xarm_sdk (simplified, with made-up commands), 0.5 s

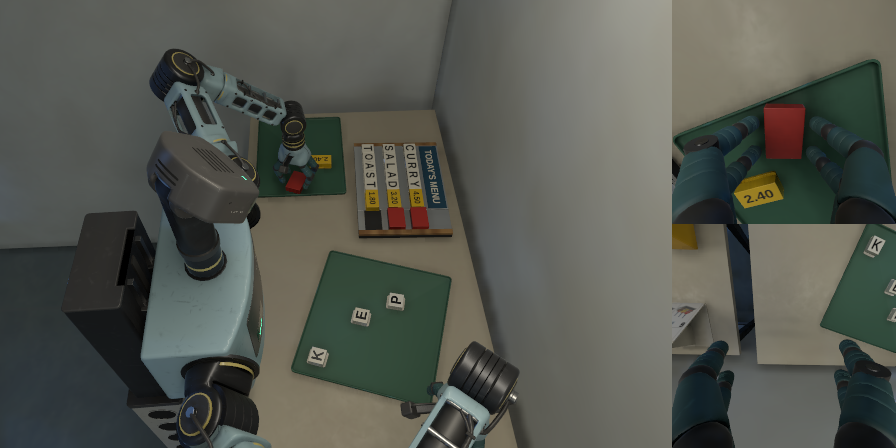R 427 -261 302, 0 0 -100, 0 100 0, 112, tips 19 -66 131, 19 66 131, -19 66 131, -19 -66 131. L 198 532 33, 0 0 -100, -92 40 0, 51, tips 19 34 131, 19 -34 131, -19 -33 131, -19 33 131. Base. Camera 225 -491 1162, 5 60 -80, 100 -8 0
right.set_servo_cartesian([426.9, -261.3, 302.0, -179.9, -0.1, 180.0])
right.set_gripper_position(850)
right.move_thumb(18.6, -65.9, 131.1)
right.move_index(18.6, 65.8, 131.2)
right.move_middle(-18.6, 65.7, 131.2)
right.move_ring(-18.6, -65.7, 131.2)
left.set_servo_cartesian([198.3, 531.7, 33.3, 180.0, -0.1, -113.5])
left.set_gripper_position(391)
left.move_thumb(18.6, 34.1, 130.9)
left.move_index(18.6, -33.5, 131.3)
left.move_middle(-18.6, -33.5, 131.5)
left.move_ring(-18.6, 33.4, 131.5)
base.move(0.0, 0.0, 0.0)

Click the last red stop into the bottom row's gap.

right.set_servo_cartesian([426.9, -261.4, 301.9, -179.9, -0.1, 180.0])
right.move_thumb(18.6, -65.8, 131.2)
right.move_index(18.6, 65.7, 131.2)
left.set_servo_cartesian([198.0, 531.4, 24.6, 180.0, 0.0, -113.5])
left.set_gripper_position(380)
left.move_thumb(18.6, 31.8, 131.3)
left.move_index(18.6, -31.2, 131.3)
left.move_middle(-18.6, -31.2, 131.5)
left.move_ring(-18.6, 31.1, 131.5)
